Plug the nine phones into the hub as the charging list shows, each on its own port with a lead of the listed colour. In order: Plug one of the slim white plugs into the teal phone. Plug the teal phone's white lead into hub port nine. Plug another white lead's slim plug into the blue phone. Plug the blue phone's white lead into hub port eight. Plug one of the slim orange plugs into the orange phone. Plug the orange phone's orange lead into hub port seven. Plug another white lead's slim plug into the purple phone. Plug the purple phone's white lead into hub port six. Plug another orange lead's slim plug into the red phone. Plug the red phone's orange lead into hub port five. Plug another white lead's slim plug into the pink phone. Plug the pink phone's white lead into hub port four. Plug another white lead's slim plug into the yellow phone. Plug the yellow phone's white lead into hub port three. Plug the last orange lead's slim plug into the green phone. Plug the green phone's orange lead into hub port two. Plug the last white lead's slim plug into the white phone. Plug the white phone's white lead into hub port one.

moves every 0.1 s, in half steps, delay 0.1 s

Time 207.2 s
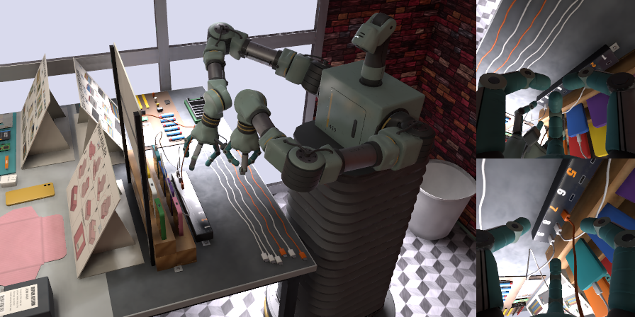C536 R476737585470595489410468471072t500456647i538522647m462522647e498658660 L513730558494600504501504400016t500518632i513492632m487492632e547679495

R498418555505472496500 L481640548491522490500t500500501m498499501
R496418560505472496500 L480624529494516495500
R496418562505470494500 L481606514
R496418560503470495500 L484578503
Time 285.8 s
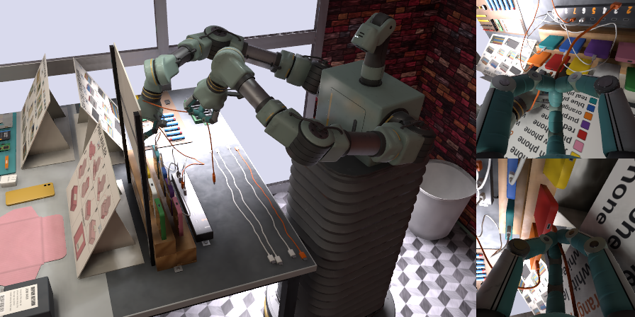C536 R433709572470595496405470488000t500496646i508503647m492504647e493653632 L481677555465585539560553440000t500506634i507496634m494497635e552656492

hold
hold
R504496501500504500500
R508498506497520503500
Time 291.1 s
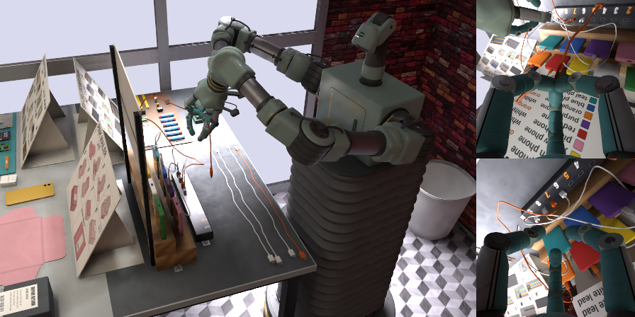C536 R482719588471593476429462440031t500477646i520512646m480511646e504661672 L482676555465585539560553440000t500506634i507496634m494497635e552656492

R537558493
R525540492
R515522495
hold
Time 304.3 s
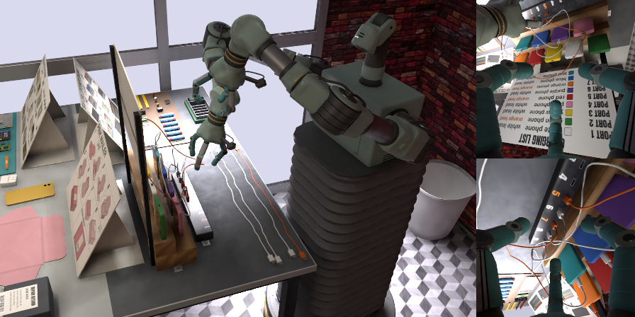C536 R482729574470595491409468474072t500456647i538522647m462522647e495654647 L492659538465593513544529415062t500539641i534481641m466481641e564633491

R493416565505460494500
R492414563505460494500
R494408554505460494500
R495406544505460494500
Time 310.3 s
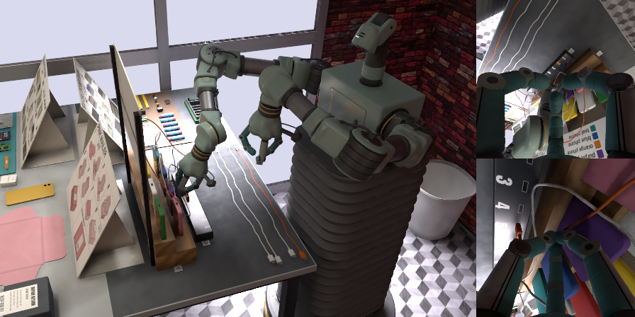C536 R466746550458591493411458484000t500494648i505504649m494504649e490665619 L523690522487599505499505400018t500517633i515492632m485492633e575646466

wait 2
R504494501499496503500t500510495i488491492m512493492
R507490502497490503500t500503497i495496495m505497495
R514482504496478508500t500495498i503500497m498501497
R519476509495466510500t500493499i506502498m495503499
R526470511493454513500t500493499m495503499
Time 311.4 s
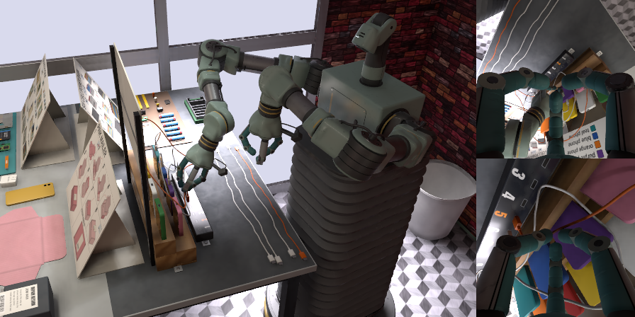C536 R471740552456585471427447457016t500483647i513508647m486508646e490666637 L524690522487599505499505400018t500517633i515492632m485492633e575646466

R522484531492448515500
R516488526493460513500
R512492519494472508500
hold
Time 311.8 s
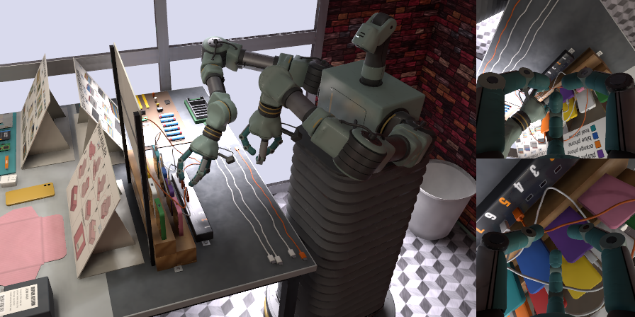C536 R474737556459580456446440442036t500474647i522513647m478513646e493670651 L523690522487599505499505400018t500517633i515492632m485492633e575646466

hold
hold
hold
hold
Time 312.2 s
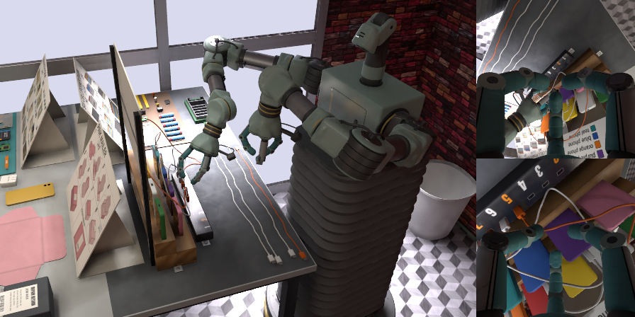C536 R474737557460579453449438440036t500474647i522513647m477513646e493670652 L523690522487599505499505400018t500517633i515492632m485492633e575646466

R502504499
R497514499
R495524497
R491532497
R489536493501500502500
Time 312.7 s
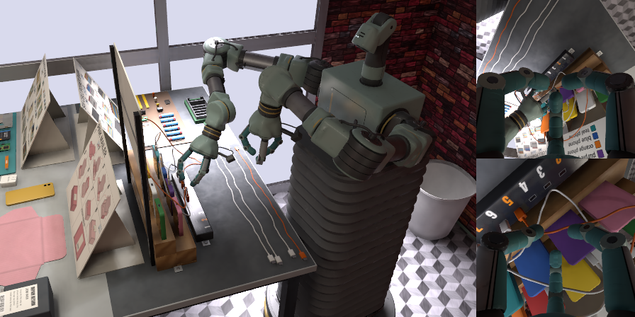C536 R473740557460579453449438440036t500474647i522513647m477513646e493672652 L523690522487599505499505400018t500517633i515492632m485492633e575646466

R488538489
R487536485
R486534483
R486528483
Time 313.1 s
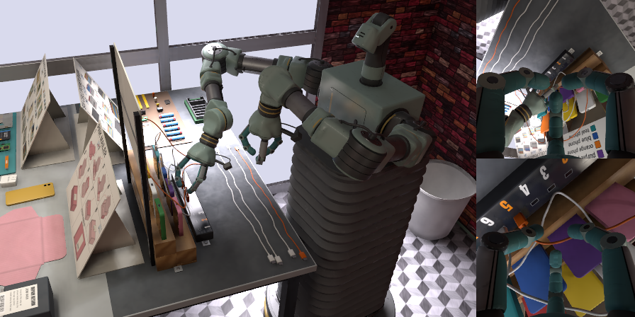C536 R471746555460579453449438440036t500474647i522513647m477513646e492676650 L523690522487599505499505400018t500517633i515492632m485492633e575646466

R491522484
R495512489
hold
hold
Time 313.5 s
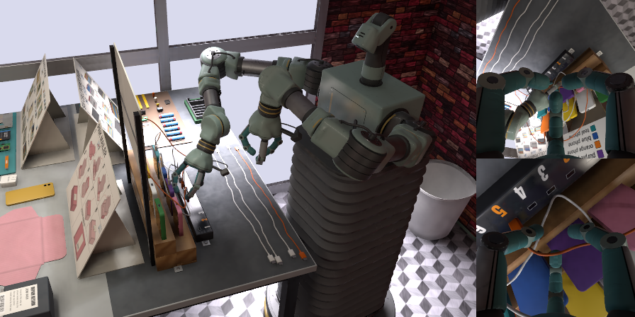C536 R469750553460579453449438440036t500474647i522513647m477513646e491679647 L523690522487599505499505400018t500517633i515492632m485492633e575646466

Rt500504500i496498500m503498500
Rt500505500i495497500m504498500
Rt500505500m504498500
Rt500505500i495497500m504498500
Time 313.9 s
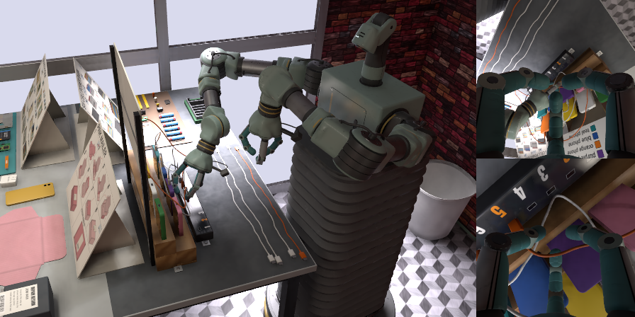C536 R469750553460579453449438440028t500479647i518511647m480512646e491679647 L523690522487599505499505400018t500517633i515492632m485492633e575646466

Rt500505500i495497500m504497500
Rt500505500i495497500m504497500
Rt500505500i495497500m504497500
Rt500505500i495497500m504498500
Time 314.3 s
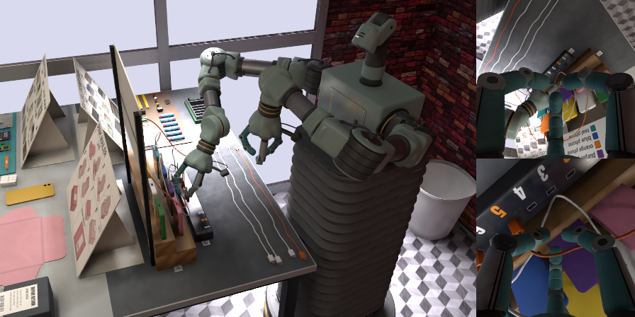C536 R469750553460579453449438440018t500484647i514508647m484509646e491679647 L523690522487599505499505400018t500517633i515492632m485492633e575646466

Rt500505500i495497500m504498500
Rt500505500i495497499m504498500
Rt500505500i495497499m504497500
Rt500505500i495497500m504497500
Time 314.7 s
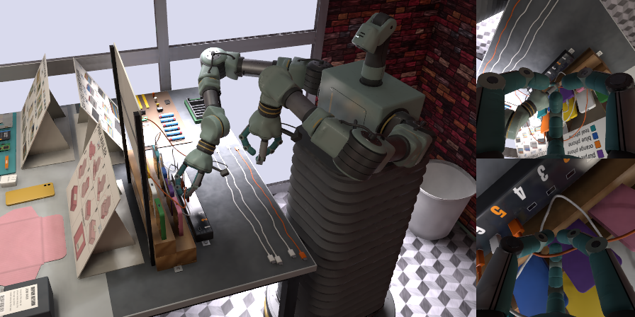C536 R469750553460579453449438440004t500491647i507505647m489506647e491679647 L523690522487599505499505400018t500517633i515492632m485492633e575646466

Rt500505500m504497500
Rm505498500
Rm505497500
Rt500505498i494496497m504498498
Rt500506497i493495496m505497496
Rm505497496
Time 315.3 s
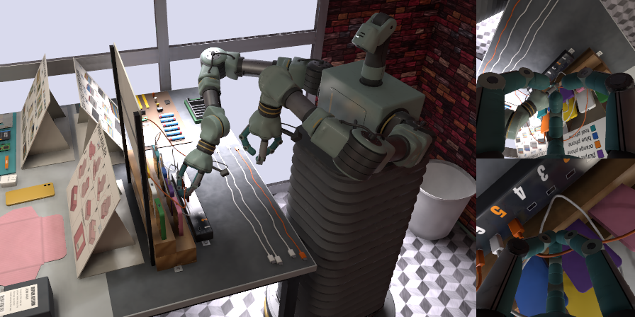C536 R469750553460579453449438440000t500493648i506504648m492504647e491679647 L523690522487599505499505400018t500517633i515492632m485492633e575646466

Rt500506497
Ri493495496
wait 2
R504492492m506497497
R508488485t500505497i494496496
R512478471
R517470459
R518466450e491476450
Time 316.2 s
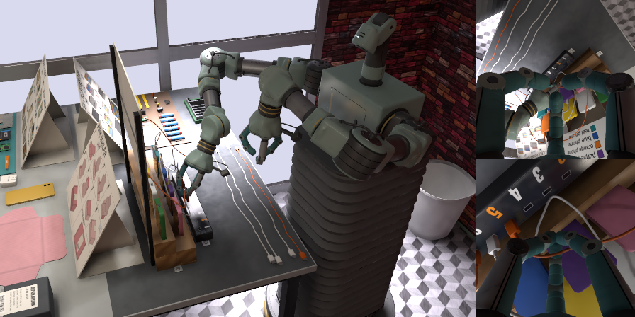C536 R469749551460579453449438440000t500494647i506504648m493504647e491678645 L523690522487599505499505400018t500517633i515492632m485492633e575646466

R521464447e492472446
R521462447t500506497i492494495m507496496e493470444
R521462447t500510495i487492492m511493493
R522458449
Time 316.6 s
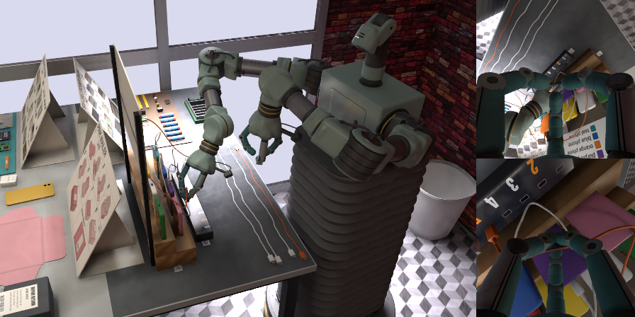C536 R472744543460579453449438440000t500494647i506504648m493504647e490675637 L523690522487599505499505400018t500517633i515492632m485492633e575647466

R523458453m511494494
R527450466503500497500t500510495i488491493
R532442482505500496500
R539434503508500493500
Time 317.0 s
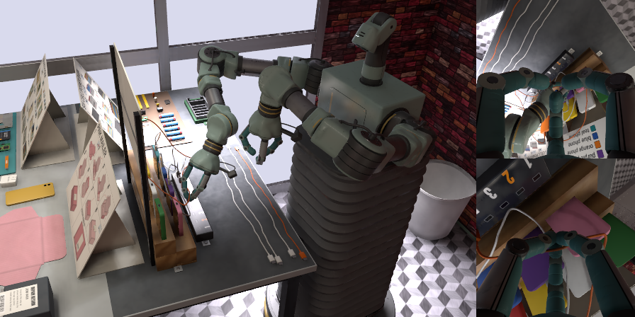C536 R476736535460579454449439440000t500494647i505504648m493504647e489667629 L523690522487599505499505400018t500517633i515492632m485492633e575646466

R541430523510500493500
R541430538512500490500
R538432547512500490500
R532440557511500488500
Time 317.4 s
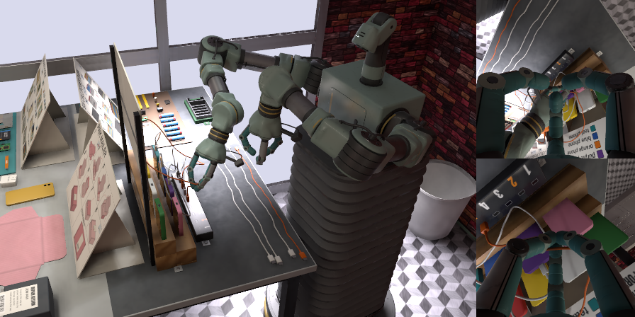C536 R482726539464583458446445436000t500494647i505504648m493504647e492657631 L524690522487599505499505400018t500517633i515492632m485492633e575646466

R526446565513500488500
R519456574513502488500
R512464580514502490500
R505474584514504490500
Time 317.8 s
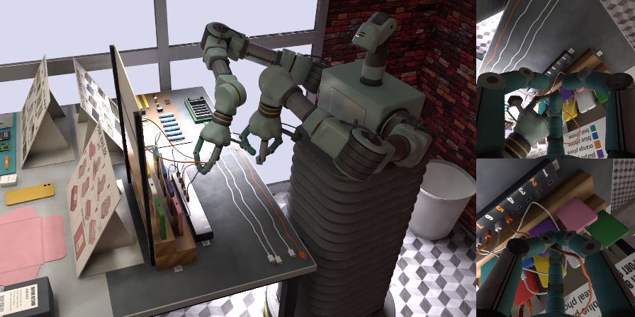C536 R485719548468587463443451434000t500494647i505504648m493504647e494651637 L523690522487599505499505400018t500517633i515492632m485492633e575646466

R497480587512504490500
R496486587511504488500
R492492588511504488500
R489498585512504490500
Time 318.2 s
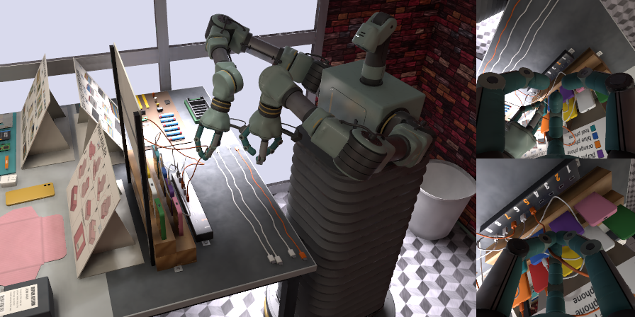C536 R485715561473591469439459432000t500494647i505504648m493504647e497649649 L523690522487599505499505400018t500517633i515492632m485492633e575646466

R486504582512504490500 L503500501
R484508576512504490500 L503506503
R481512573512504490500i487492492 L501516510
R479518569512504490500 L501534523499500498500
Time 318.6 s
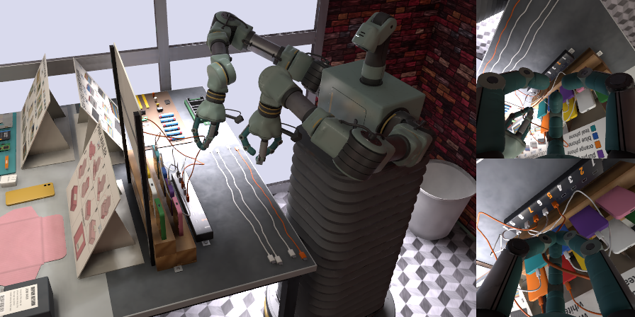C536 R483716575477594475436466431000t500494647i505504648m493504647e500651659 L523690522487599505499505400018t500517633i515492632m485492633e575647466

R477522568512504490500 L499554536499502496500
R474524566510504491500 L495580552496502495500
R474526566510502493500 L493602565496502493500
R474526565510502493500 L492618576496504493500
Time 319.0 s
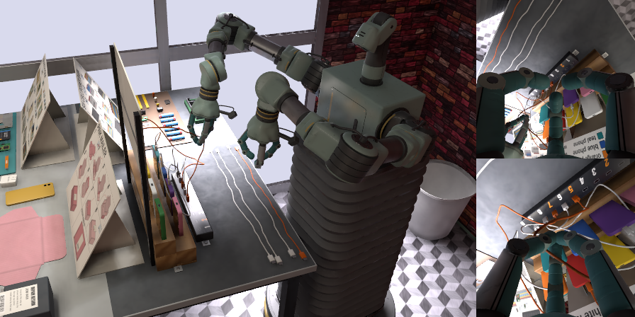C536 R479720587483597481432475431000t500494647i505504648m493504647e503655668 L522700528489599504498504400018t500517633i515492632m485492633e568653470

R477526561510502493500 L492628582498504492500
R482520550508504493500 L493634586498504492500
R488512535i488492492m510494494 L493636586498504492500
R494506521503502497500t500502497i496496495m503498496 L492638588498504492500
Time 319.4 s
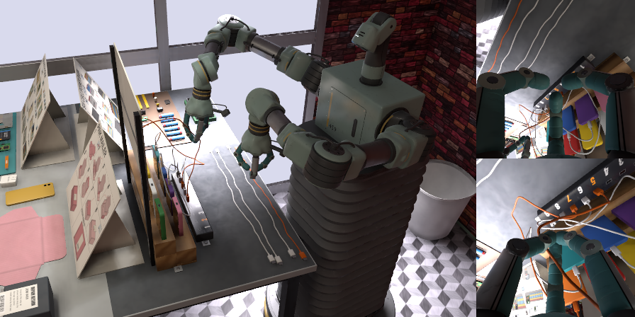C536 R475725597487598486431481431000t500494647i505504648m493504647e504659672 L521721541494600502496502400018t500517633i515492632m485492633e557666480

R499500509t500487499i510504498m491506499 L491638586498504492500
R503492503t500482500i520510499m482511500 L488636575498502492500
R505480503501500502500t500480500i519511500m482511501 L485632561498502494500
R508462504499500503500t500486500i514508501 L485618538
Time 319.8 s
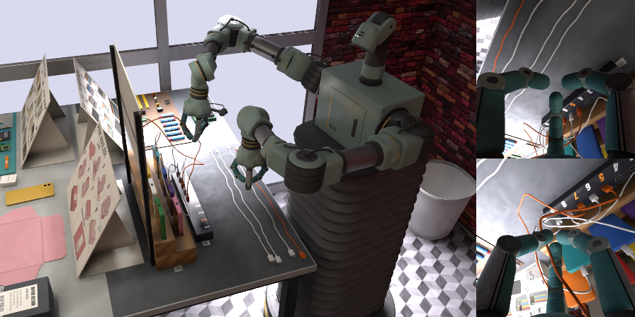C536 R474725599488598487430482431023t500480647i516509646m483510646e505659672 L519743554499600501495501400018t500517633i515492632m485492633e549680492

R511446507497500503500e513480509 L483600520
R513434509497500503500e519472515 L487574504
R516428510497500505500e519472513 L491550499
R516424510497500505500 L495526497
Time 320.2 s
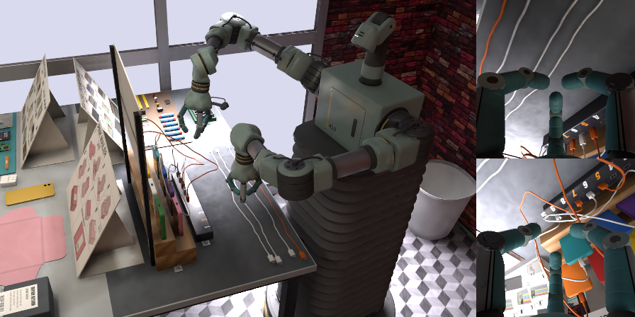C536 R475719600486598486430481431043t500470646i525515647m474515647e507656674 L516758558500600500494500400018t500517633i515492632m485492633e547689496

R514422510497500503500
R514424510497500503500
R511430509497500503500 L502500499
R511442507497500503500
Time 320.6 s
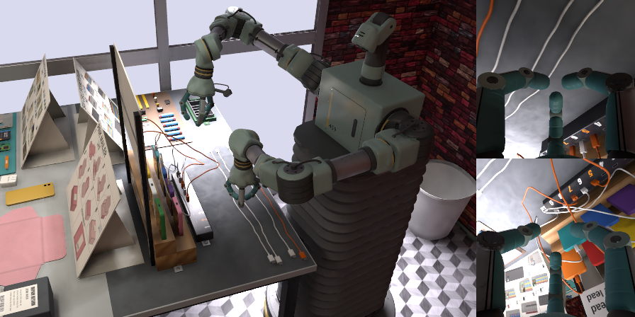C536 R477705602484597484431477431044t500470646i526515647m474515647e511651677 L515761558500600500494500400018t500517633i515492632m485492633e548691496

R508458506
R507474502
hold
hold
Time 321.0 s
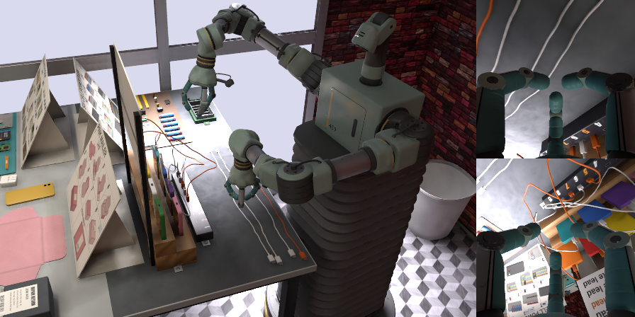C536 R477699603483597483431476432044t500470646i526515647m474515647e512650678 L515761558500600500494500400018t500517633i515492632m485492633e548691496

hold
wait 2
L504504499
L502514499500498500500
L501530497500494500500
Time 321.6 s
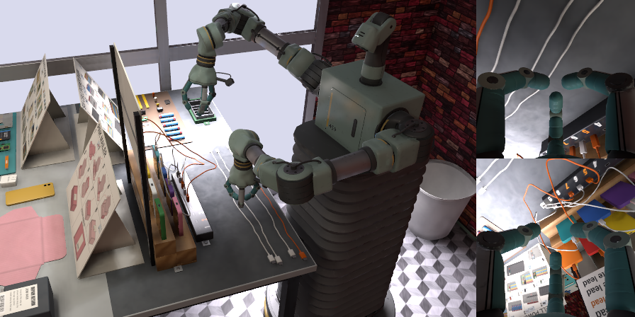C536 R477699603483597483431476432044t500470646i526515647m474515647e512650678 L515762558500600500494500400018t500517633i515492632m485492633e548692496

L501544497500492500500
L501550497500492500500
L501550497
L502540499
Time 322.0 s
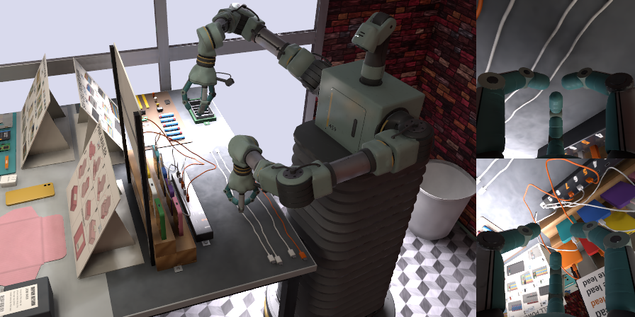C536 R477699603483597483431476432044t500470646i526515647m474515647e512650678 L515769557500600500498500400018t500517633i515492632m485492633e548697497

L502530499
L502518499
hold
L504502499
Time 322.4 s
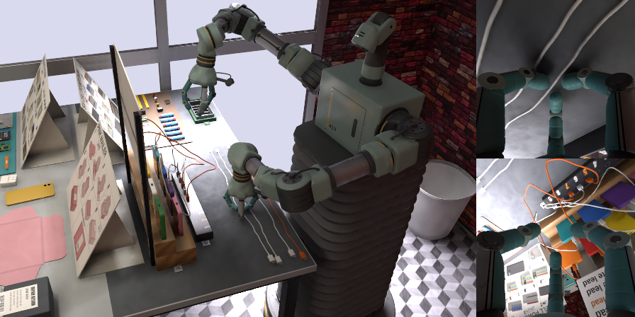C536 R477699603483597483431476432044t500470646i526515647m474515647e512650678 L514774557500600500499500400018t500517633i515492632m485492633e549700497

hold
Lt500495500i496502500m505502500
hold
Li496502500
Lt500496500i496502500m504502500
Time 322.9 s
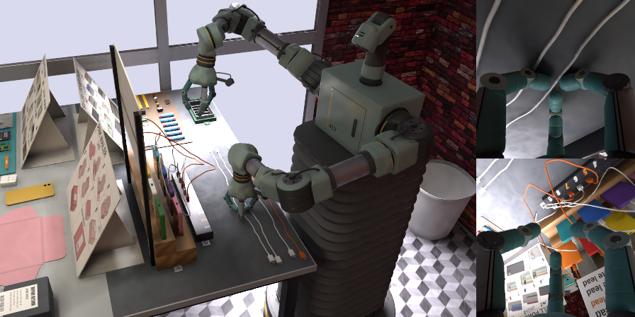C536 R477699603483597483431476432044t500470646i526515647m474515647e512650678 L515774557500600500499500400010t500513632i512493632m489494632e549700497

Lt500496500i496502500m504503500
Lt500496500i496502500m504503500
Lt500496500i496502500m504502500
Lt500496500i496502500m504502500
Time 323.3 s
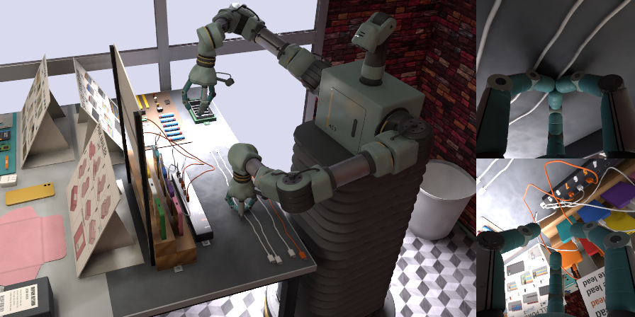C536 R477699603483597483431476432044t500470646i526515647m474515647e512650678 L515774557500600500499500400002t500509632i509495632m493496632e549700497

Lt500495500i496503500m505502500
Lt500500499i495503499m505503499
Lt500496497i495503496m505503496
Lt500492494i490506492m510506492
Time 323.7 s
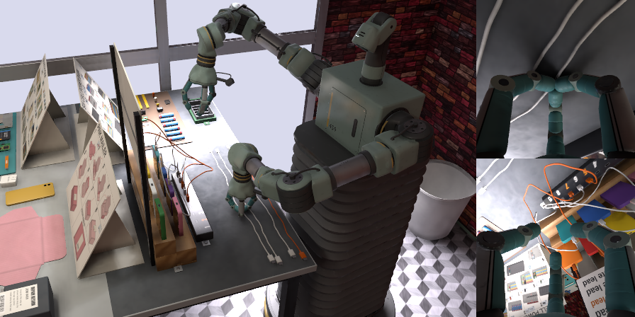C536 R478699603483597483431476432044t500470646i526515647m474515647e512650678 L515773558500600501499501400000t500508634i508496634m494497634e549700497

Lt500489492i487507489m513507489
Lt500489493
hold
hold
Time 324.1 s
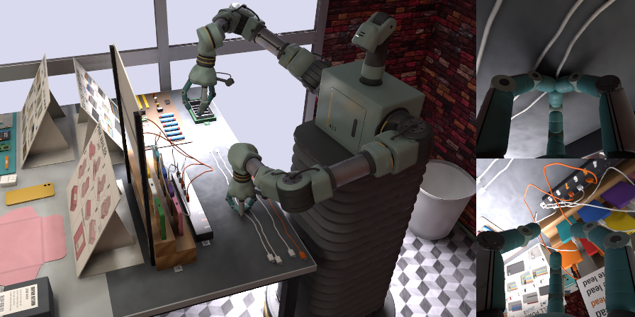C536 R477699603483597483431476432044t500470646i526515647m474515647e512650678 L515774557500600500499500400000t500507633i507496633m494497633e549700497

hold
L502492499
Rt500504500i496498500m503498500 L503480497
Ri495497500m504497500 L507462487499502503500
Rt500504500 L511442476500506506500
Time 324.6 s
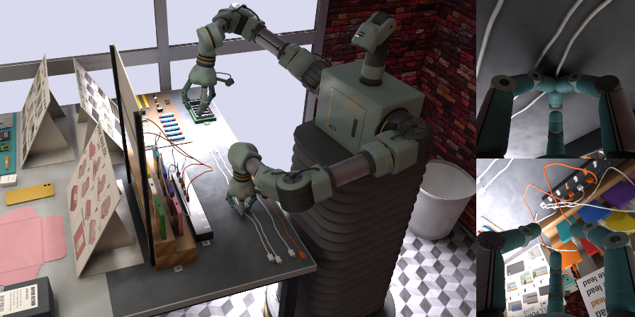C536 R477699603483597483431476432039t500473646i523513647m476514647e512650678 L515772557500600500499500400000t500507634i507496634m494497634e549699497

Rt500504500i497498500m504498500 L518420457501512510500
Rt500503499i496498498m504498498 L524402442504516513500
Rt500502500i499500500m502499500 L529384426505520515500
R504496499t500502500i496498499m503498499 L533374419505522515500
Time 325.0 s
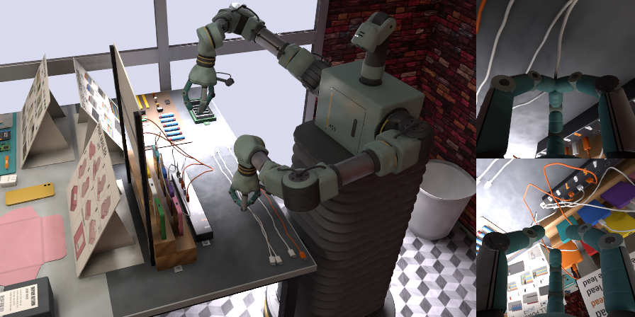C536 R477699603483597483431476432030t500477646i519511646m480511646e512650678 L517758549493600502491501400000t500507634i507496634m494497634e552689486

Rt500500501i501500501m500500501 L536366414503524518500
Rt500502499i497498499m503498499 L538364413503526518500
Rt500500501i502501501m499501501 L533364419503524518500
L531364430503522516500
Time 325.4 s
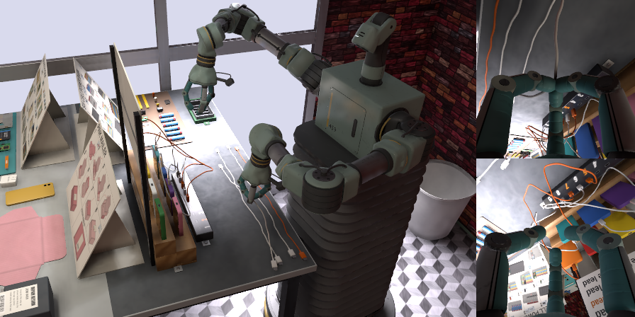C536 R477699603483597483431476432027t500478646i518510646m482511646e512650678 L522737536484599506478502403000t500507634i507496634m494497634e563675470

Rt500499501 L525366444503516516500
L521366458502512514500
L516366470502510514500
L512368479504508513500
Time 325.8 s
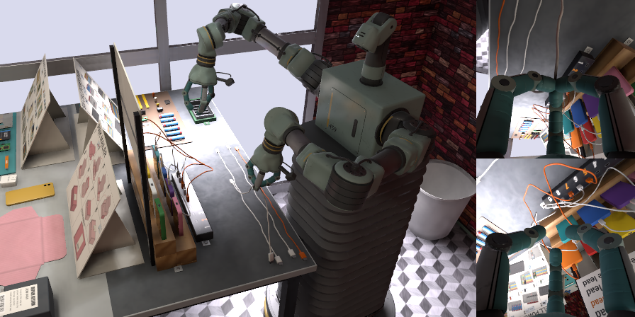C536 R478699603483597483431476432030t500477647i520511647m480512647e512650678 L525719528477597508470501404000t500507634i507496634m494497634e571665463

L509376489504506511500
L504386501503506510500
L500396513501504510500
L495406525500504508500
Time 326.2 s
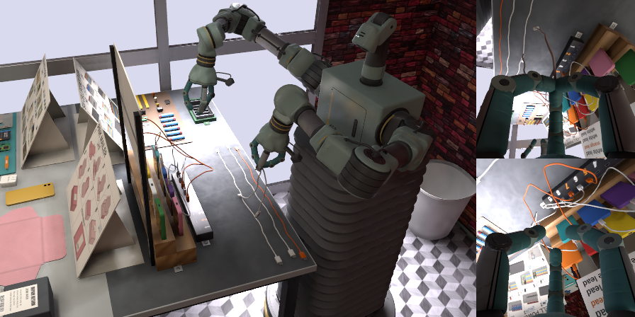C536 R478699603483597483431476432030t500477647i520511647m480512647e512650678 L525699527471595511467501406000t500507634i507496634m494497634e578655461

L491412532500504508500
L488416535502504508500
L485416532502504508500
L480414525503506510500
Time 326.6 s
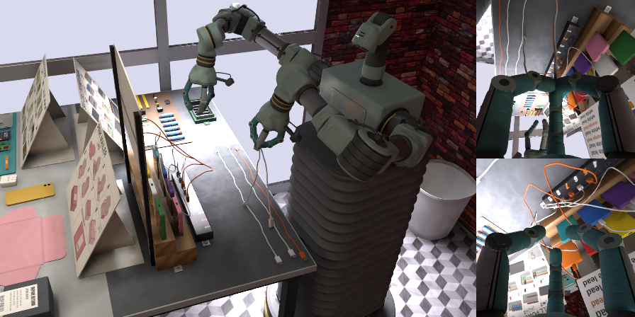C536 R477699603483597483431476432030t500477647i520511647m480512647e512650678 L523684533467594512465500407000t500507634i507496634m494497634e577644466

R510498491 L471410515501506510500
R516502483499500503500 L463408503501506510500
R529508466 L454406493501504510500
R540514448497502503500 L449406484501504510500
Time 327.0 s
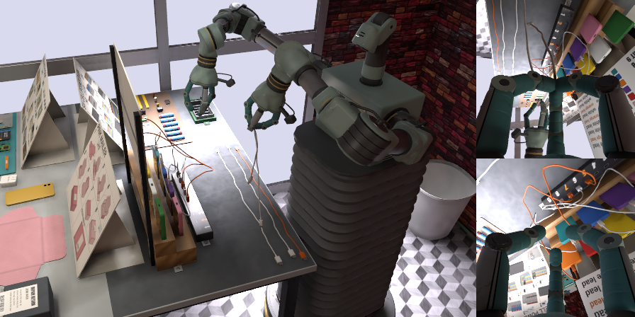C536 R479700601482597483431475432030t500477647i520511647m480512647e511649677 L517670534463592514462498408000t500507634i507496634m494497634e577637471

R558520423497502505500 L445406479501504510500
R571526405495504506500 L447408479501506510500
R583534389494504506500 L449414478501504510500
R587544383492504507500 L456422480501504510500
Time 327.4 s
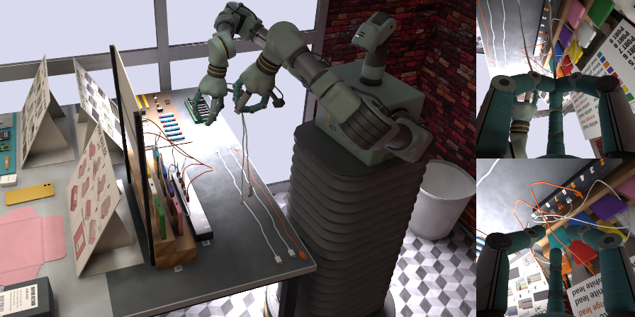C536 R487703589480596482431473433030t500477647i520511647m480512647e509646671 L509657532459590515459497409000t500507634i507496634m494497634e577632474

R583560391492504507500 L466438485
R571574405492504507500 L478456490
R556586424492504507500 L487472493
R542594441494504506500
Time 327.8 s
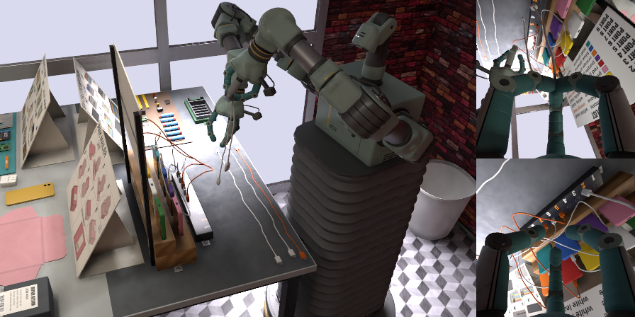C536 R498713572475595479430467436030t500477647i520511647m480512647e502641654 L503648529457589516458496409000t500507634i507496634m494497634e577627479

R530594455493504504500 L499492498501500502500
R522588468495502504500
R514568479495502504500 L504498501
R510548486
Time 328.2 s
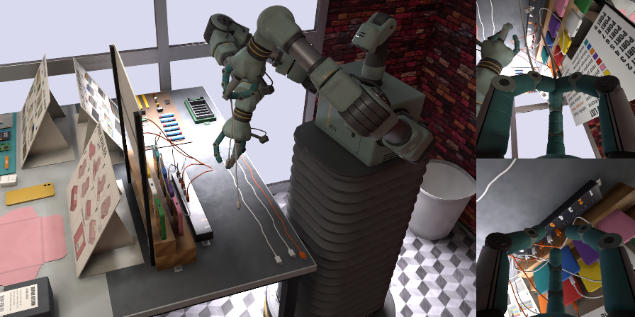C536 R503728565472593477430464439030t500477647i520511647m480512647e496647641 L502647529456588517458496409000t500507634i507496634m494497634e577627480

hold
hold
R504502499
hold
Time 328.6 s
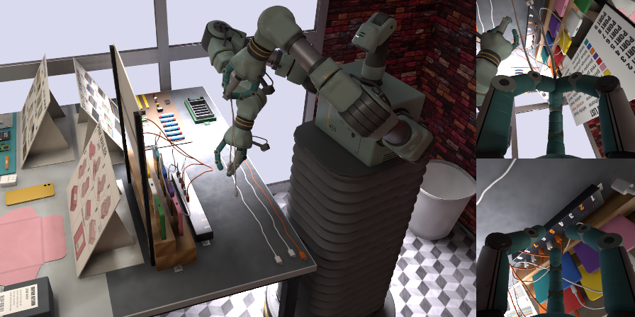C536 R503733564471593476430462439030t500477647i520511647m480512647e494651637 L502647529456588517458496409000t500507634i507496634m494497634e577627480

hold
hold
hold
hold
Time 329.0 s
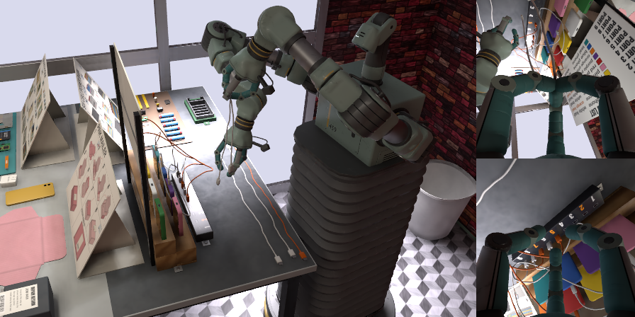C536 R503733564471593476430462439030t500477647i520511647m480512647e494651637 L502647529456588517458496409000t500507634i507496634m494497634e577627479

hold
hold
hold
hold
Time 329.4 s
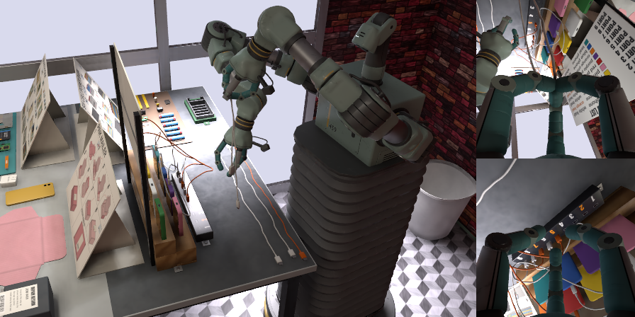C536 R503733564471593476430462439030t500477647i520511647m480512647e494651637 L502647529456588517458496409000t500507634i507496634m494497634e577627479

hold
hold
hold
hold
